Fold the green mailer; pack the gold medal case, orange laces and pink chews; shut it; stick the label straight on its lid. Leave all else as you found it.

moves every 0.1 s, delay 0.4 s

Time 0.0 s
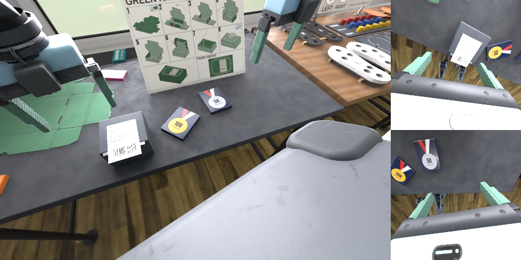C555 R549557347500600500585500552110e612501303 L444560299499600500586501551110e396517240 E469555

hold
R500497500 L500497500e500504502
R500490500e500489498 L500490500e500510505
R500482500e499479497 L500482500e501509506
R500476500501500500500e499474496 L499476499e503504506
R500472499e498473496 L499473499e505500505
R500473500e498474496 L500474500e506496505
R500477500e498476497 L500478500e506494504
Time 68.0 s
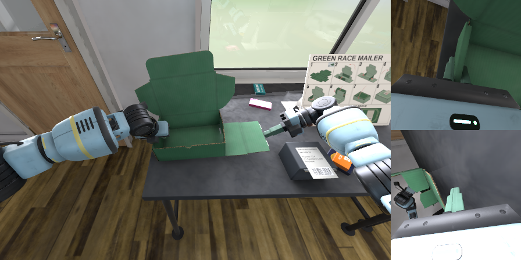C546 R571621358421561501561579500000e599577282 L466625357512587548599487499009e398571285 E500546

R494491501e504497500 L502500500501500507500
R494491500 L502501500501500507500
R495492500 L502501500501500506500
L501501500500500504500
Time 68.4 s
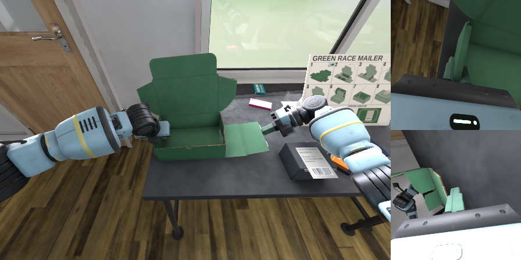C546 R562619358421562501562579500000e600579281 L466625358507588548600492499009e400570286 E500546

hold
hold
R490487498 L499500500501500502500
R480475495500499500500
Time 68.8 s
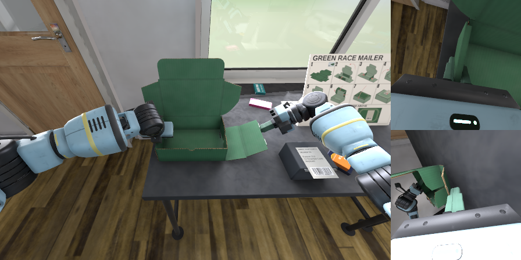C546 R560616358421562501562579500000e601578280 L467624357499588548600501499009e403569288 E500546

R475472491
R473476488
R471479485
R471481484
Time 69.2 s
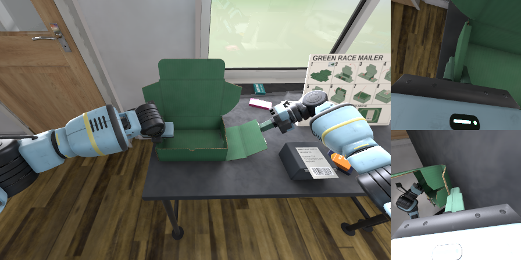C546 R558613358421562501562579500000e601578280 L467624357499588548600502499009e404569288 E500546

R469485489500499499500
R465489495500499498500e492496507
R462494498500500497500
R464500499500500495531 L500501501
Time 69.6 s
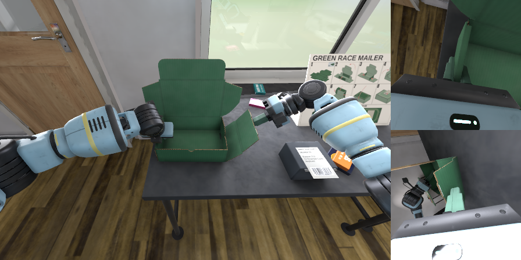C546 R548604354422562500562578500000e604579278 L467624357500588548600502497009e403569288 E500546

R475506500500500494500
R486510500500500492540
R492511501501500491539
R492512501502500489535
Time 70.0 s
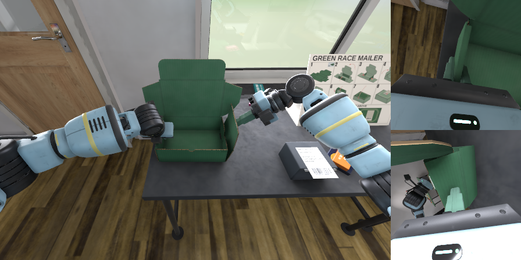C546 R532598350424565500565576501000e602579280 L467625357499588548600502498009e403569288 E500546

R492515503505500485500
R493516506509500482500
R495515508511502481500
R498513509511503481496
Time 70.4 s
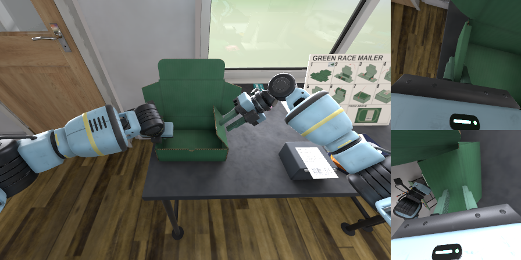C546 R525601350432573501573568501040e597578283 L466625358499588548600502499009e403569288 E500546

R500511509511503481500
R500511509512504481495
R501511508512505482500
R501512508513505483490
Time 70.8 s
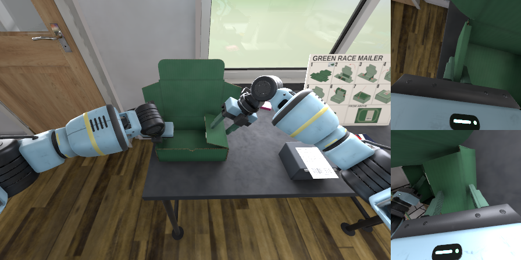C546 R522607352451587510587548506060e594576286 L467625357499588547600502499009e404569288 E500546

R503512508513506484500
R503515507514506486491
R505523506511504491500
R504529504507501496483e501511495
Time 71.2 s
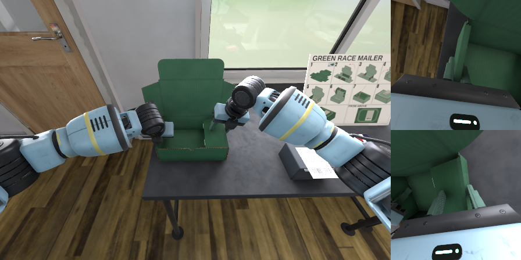C546 R522612355477593528597522507052e590573288 L467625358498588547600502500009e404569288 E500546

R507522502e504507496
R504511500501500500473e504503497
R506509499
R507507499
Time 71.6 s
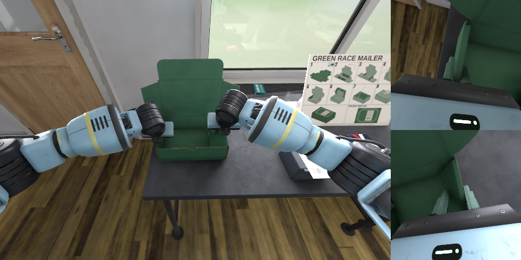C546 R524617358499589546600501501036e587574289 L466625358498588547600503500009e404569289 E500546

hold
R506507500
hold
hold
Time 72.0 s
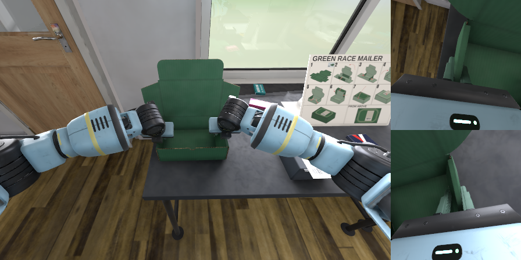C546 R525619359498587549600501502024e590575288 L466625358498588547600503500009e405569289 E500546

R505503501
R505499501
hold
R504499500
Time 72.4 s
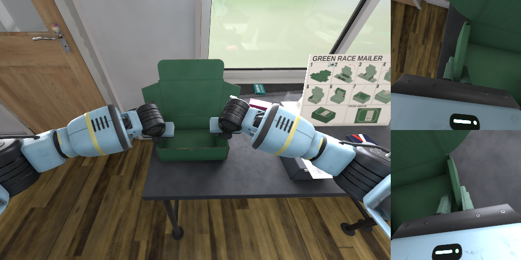C546 R525619358497587550600502502022e590575287 L467625358498588547600503500009e405569289 E500546

R503500500
hold
hold
hold
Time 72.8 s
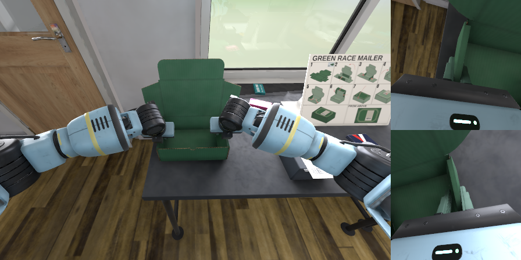C546 R526619358498587549600502501022e590575287 L467625358498588548600502500009e404569288 E500546

hold
R500502500497501498507
R498503499496501498515
R496504499495501498500
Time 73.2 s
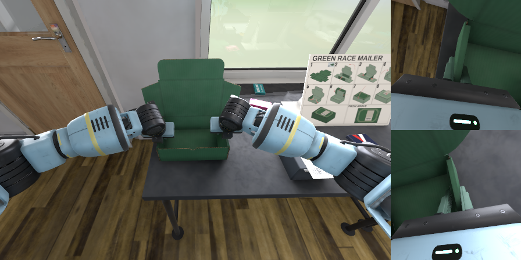C546 R526619358498587549600502501021e590575287 L467625358498588548600502500009e404569288 E500546

R495504499496500498500
R497506499496500499500
R498510499495500500500
R499512499495500500500
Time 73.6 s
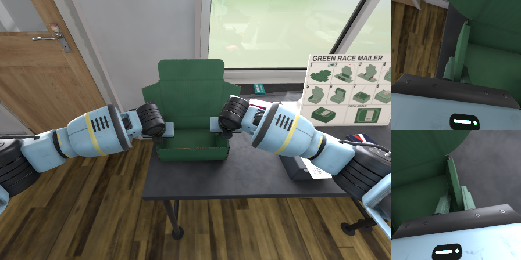C546 R526619358498588548600502501027e589575288 L467625358498588548600502500009e404569288 E500546

R500511500496500500490
R503507500497500500484
R505503500499500500490
R506500500499500499490
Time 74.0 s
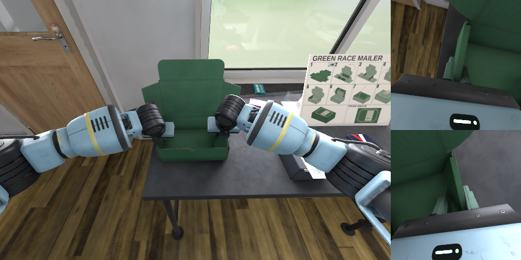C546 R524622358500591541600500501036e586575289 L467625358498588548600503500009e404569288 E500546

R506499500499500498490
R505499501500501498490
R503499501500501498490
R502498501500500498490
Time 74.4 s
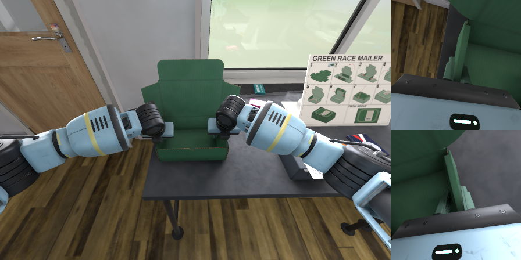C546 R525624358498592538600502501026e586576289 L466625358498588547600502500009e404569288 E500546

R501496501500500499492
R500495500500501499493
R499494500500501499494
R498495500500500499495
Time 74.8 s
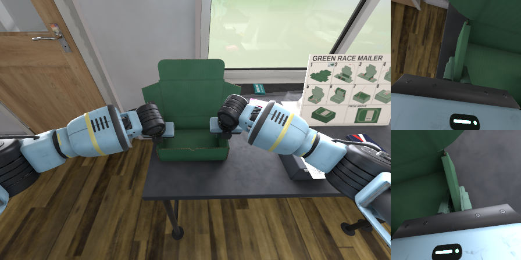C546 R526624358499593538600501501017e587575288 L467625358498588548600502499009e404569288 E500546

R498496500500500500495
R498497500500501500495
hold
hold
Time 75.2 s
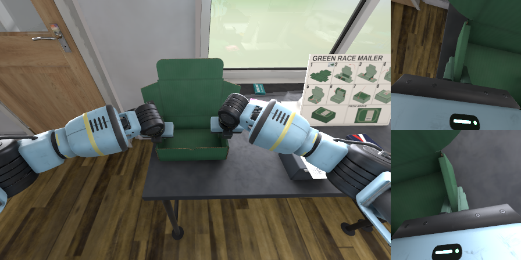C546 R527622358499593538600500501009e587575288 L467625358499588548600501499009e404569288 E500546

R499503501502501499508
R499508501504501498500
R500511501506501496500
R501513501506500495508
R501517500506501495508e499505499
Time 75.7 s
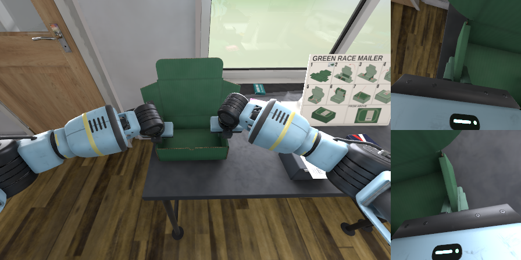C546 R527622358500592538600499501009e587575289 L467625358500587549600501499009e403569288 E500546

R501518500506501495500
R501518499504501496508
hold
R501518499504501497500
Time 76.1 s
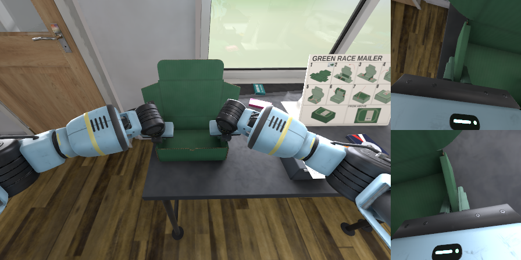C546 R527625359503590544600496501013e587576288 L466625358498588547600502500009e404569289 E500546

hold
hold
hold
R502515490504502498490 L504500493
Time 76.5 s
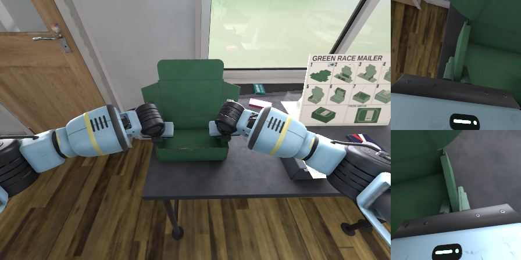C546 R527625359504589546600495502013e587576289 L466625358498588547600502500009e404569289 E500546

R504513481504502499500 L506500485502501500500e494499497
R505511477504501500500 L507500480
R506508477504501500494 L508500480502500500500
R506506478504501500495 L508500481501500499500
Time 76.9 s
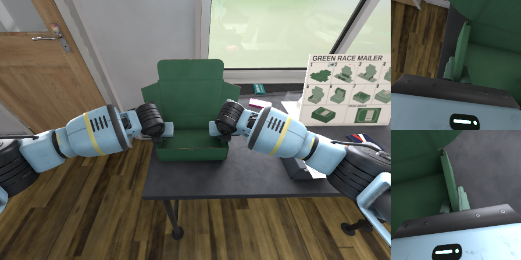C546 R527625359504589546600495502013e587575289 L466625357498588547600502500009e404569289 E500546

R505504479504500500495 L507500481
R504502479504500500500 L507500481501499499500
R504500480503500500500 L506500481501499498500
R502501486503500500500 L504501488
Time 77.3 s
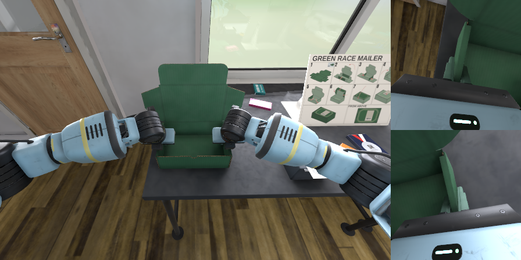C546 R529625350501589546600498500010e593578285 L468625350499588547600502499009e402570287 E500546

R500501495
L501502500
L501502500
R499501500502500500510 L501501500500499500510
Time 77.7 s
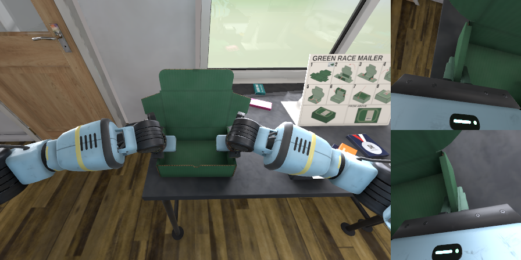C546 R531624341500588547600500499009e599579281 L471624341500587549600500499009e399571285 E500546

R499499500502500500506 L501499500500499500506
R499496500502500500520 L502497500500499500521
R501495500 L501495500
R501490498500500500516e503493502 L501490498499500500511e499492503
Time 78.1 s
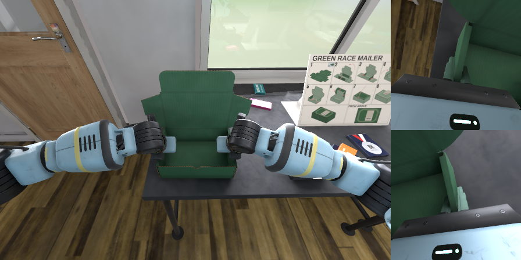C546 R531624340500588547600500499009e600579281 L471625341501587549600500499009e399571285 E500546

R502473489495500500500e504484506 L499474490494500500500e496483504
R503455480490500500505e504477508 L497457480490500499503e493476504
R508448477487502501500e505475507 L490449474489501499500e486474499
R516453479486504501511e509477504 L481453473491501498503e478476493
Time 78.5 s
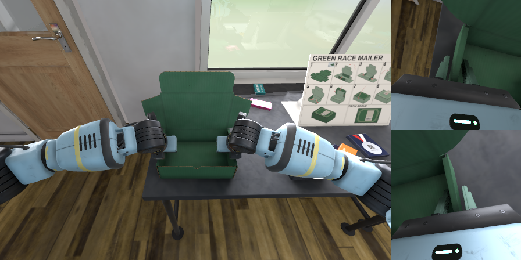C546 R531623340500588548600500499033e600579280 L471623340500588548600500499032e400571285 E500546

R535471490489508502500e520484493 L467464475495502496500
R552490501492512502511e530492483 L456475477500502495503
R561500506494515502500e534495477 L448480478503502494500
R562502506494515502512e532495476 L445484478504503494504
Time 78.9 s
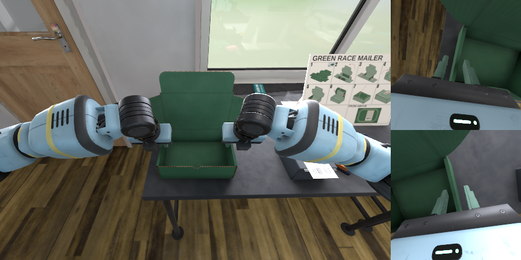C546 R534605332500594535600501497044e602571283 L468605332502593537600499499038e396562286 E500546

R562501507495515502500e528494476 L445485479505503494500
R561501507495514502511e524493478 L450488481504503494500
R562500507495514502500 L468492488
R562501507494515502511 L489497496501500499500
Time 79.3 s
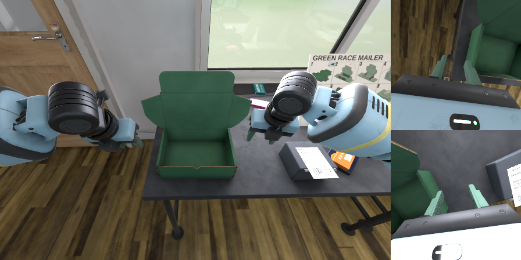C546 R552600332502597525598502482060e614566277 L452595323509593537600492496041e377556273 E500546

R561503508495515502500 L500500500
R560506508495515502511
R560510506495515502500
R559514504495514502500
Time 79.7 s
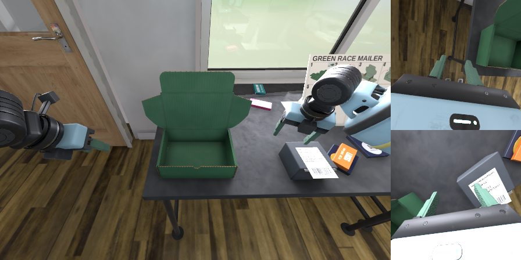C546 R582600335503599516591504459090e625563268 L433590316518589541598484492045e361551249 E500546

R558519498496513501500e508497490
R556523491496512501500
R553524483496511501500
R547523480497510501500
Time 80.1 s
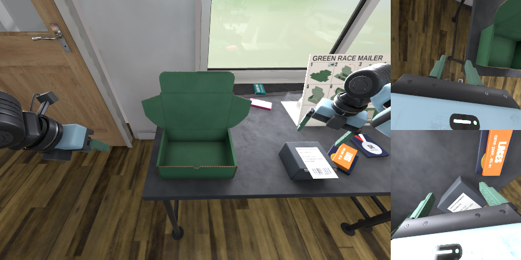C546 R604602338502600508581503442106e629562262 L433590315518589542598484492045e360551249 E500546

R529515486
R510505495500502500500
R500500500
hold
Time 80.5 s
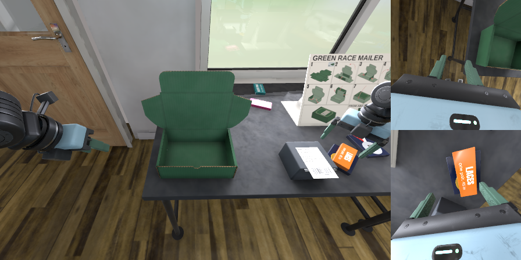C546 R631612333500600501568500427106e632561257 L433590315518589542598484492045e360551249 E500546

R500502500
R502510500500499500500
R503518500500498500500
R502525500
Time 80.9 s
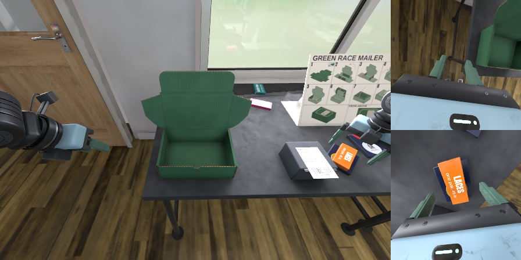C546 R636615331500600500565500424106e634562254 L433590315518589542598484492045e360551249 E500546

R501527500
R500518500
hold
hold
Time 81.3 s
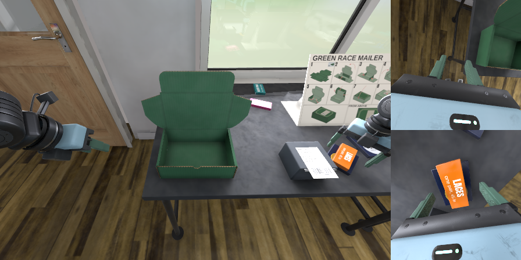C546 R637620331500600500567500425106e634563254 L433590315518589542598484492045e360551249 E500546

R500499500500500500460
R500500500500500500460
R500500500500500500460
R500500500500500500460
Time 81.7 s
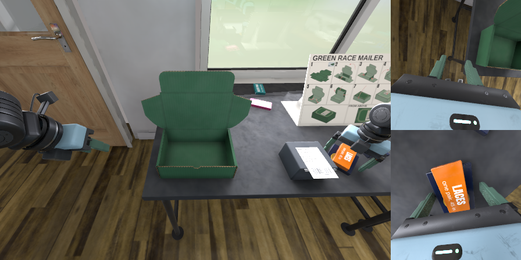C546 R637626331500600500567500425106e633566254 L433590315518589542598484492045e360551249 E500546

R500500500500500500490
R500500500500500500490
R500500500500500500490
hold
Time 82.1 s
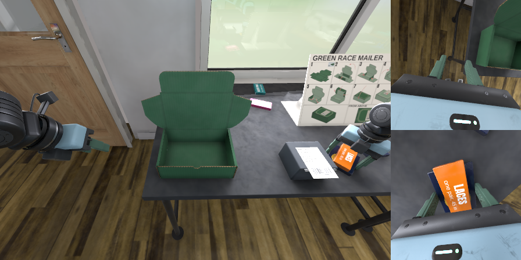C546 R637626331500600500567500425085e633566254 L433590315518589542598484492045e360551249 E500546

R500497500
R500483500
R500470500
R500475500 L500500500
hold
R500499500
hold
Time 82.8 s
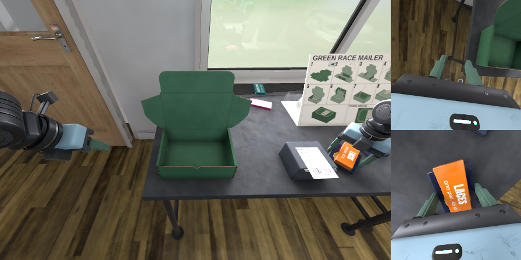C546 R637622331500600501567500425084e633565254 L433590315518589542598484492045e360551249 E500546

hold
hold
hold
hold
hold
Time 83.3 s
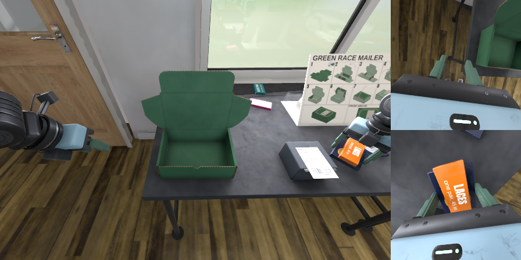C546 R637617331500600500567500425084e634563254 L433590315518589542598484492045e360551249 E500546

R494478499500495500500e503489500 L519503507500499502500
R486458500500489500500 L539506513501498504497
R475455501500487500500 L549508516502497505500
R465465500499487500500 L548508516502497505497
R455475500499488500500 L548507516502497505500
R450486499500490501500 L546508516502497505500e547505543
R447495499500491501500 L542513517502498505500
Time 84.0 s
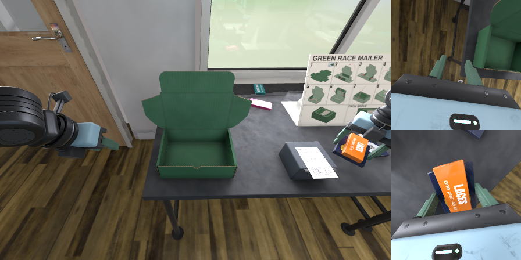C546 R634609331500600501572500431084e635559254 L441591318514589542599487493044e366554259 E500546

R446499499500491500500 L536520518502498504495
R446501500500491500500 L522528519502499503500
R446501500500491501500e486504518 L508534519502499501495
R445501499499491501500 L501535518
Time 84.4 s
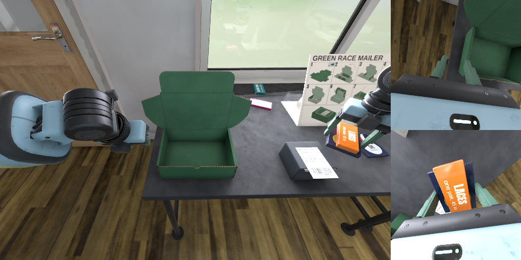C546 R616598331500600500583500444084e633558257 L461595325505589545600495498041e385558279 E500546

R446501499500492500500 L499533517501500500495
R447501500500492500500e481498522 L499530516
R446501500500491500500e479495523 L499528514500501500491
R447500500500491500500e476498523 L498524508500500504500
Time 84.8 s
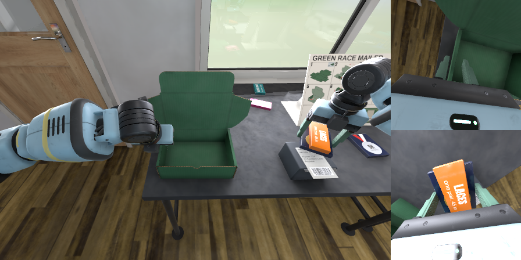C546 R593598330500600500590500456084e628561264 L471606333500588548600500500031e397564286 E500546

R446501500500492501500e474495524 L498519503500500507500
R447501500500492501500e473493523 L500514500500500505500
R447500500500492500500 L499510499
R446500501500492500500 L498509499500500501500
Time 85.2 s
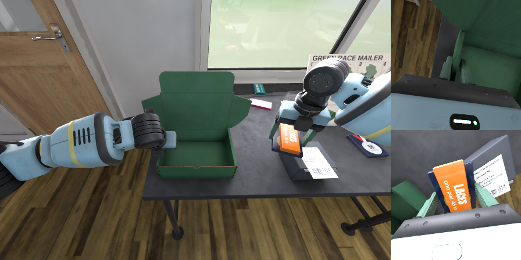C546 R573599330501600500594499466084e619561273 L471618339500587548600501500019e399569286 E500546

R446501502500492500500 L498512499
R447500504500492501500 L498515499e500503499
R446500505500491501500 L498517499
R449503507500492500500
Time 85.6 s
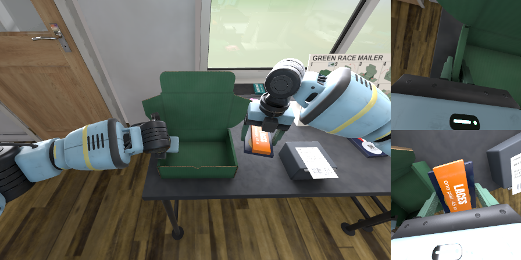C546 R547599330500600500598500480084e607559284 L471625341494587549600507500017e402571287 E500546

R453509508501493500500 L497516500
R469522506501495500500e473506505
R486534503e489511500
R497538502
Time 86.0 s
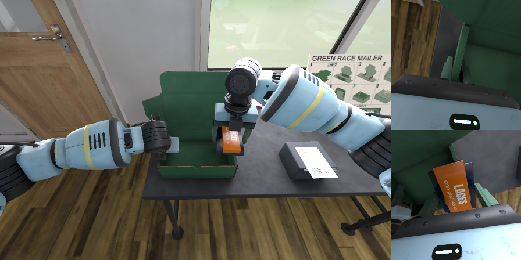C546 R524599331500600499600500492084e589560293 L471626341494588547600508499017e403571288 E500546

R500535502
R500530502
R500526501
R500522501
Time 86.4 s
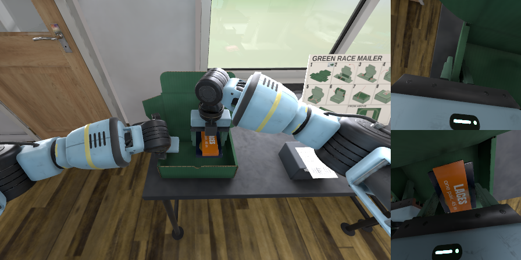C546 R511608333501600500600499499084e576562295 L471626341494589546600507499017e403571288 E500546

R500518501
R500510501
hold
hold
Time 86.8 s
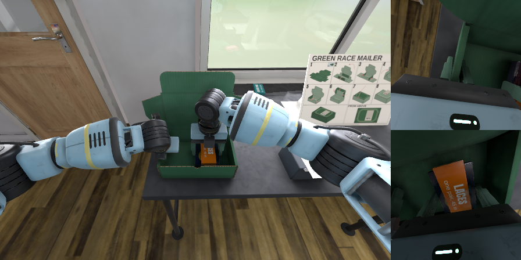C546 R510621333500600500600500499084e576569294 L471626341494589546600507499017e403571288 E500546

R500501502500500500515 L498509501503500498507
L499502501503500496515
R500501501 L499494501504500495500
R500497500 L499485500503500495503
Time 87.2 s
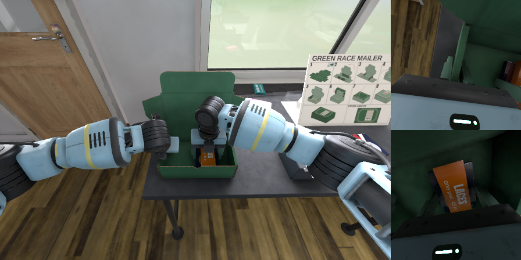C546 R510626333500600500600500499084e576571293 L471626341494589546600507499017e403571288 E500546

R500480500 L499468491499500496500
R500461500 L498453481495500499500e490476502
R500451500 L491448476494500499500e485472500
R502452500499499500497 L483452474494501498505e477475493
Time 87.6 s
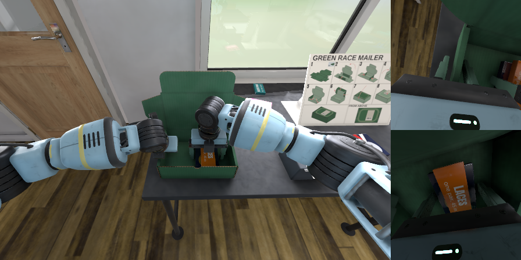C546 R511626333500600500600500499099e576571292 L471624340498588547600502499033e401571286 E500546

R511455500499495500500 L468463474496502496500
R522457500500490500496e519474501 L456473476499503495504
R537464500500485500500e533469497 L447482477501503494500
R548471501500480500496e542473491 L445485478502503494503
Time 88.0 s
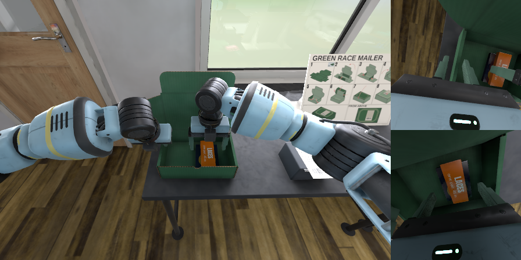C546 R511609333500600501600500499099e576565294 L468605333501591541600499499038e396563286 E500546

R554478504499478500500 L445487478502503494500
R555481509499477500495 L449488480502503494500
R555487515499477500500 L468493488
R556493520500477500496 L488498496
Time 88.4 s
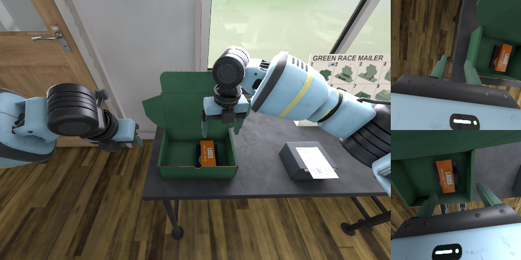C546 R523593333500600501599500517088e585554294 L449594323510591540599491495045e377557273 E500546

R556501523500477499500
R555504525500477499500
R553507524500477500500e514496491
R553508524500477500500
